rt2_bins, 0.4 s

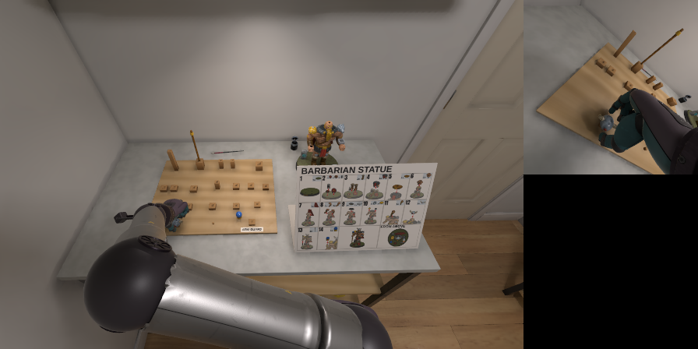R 453 445 32, 0 0 -100, 100 -1 0, 27, tips 15 18 124, 15 76 125, 7 44 74, -10 40 66, -22 39 60. Base. Camera 20 154 759, 66 -2 -75, -3 -100 0

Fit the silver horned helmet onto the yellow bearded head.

0 128 128 128 128 128 128 202 128 132 128 128 124 128 128 128 128 128 128 128 128 128 128 128 128 128
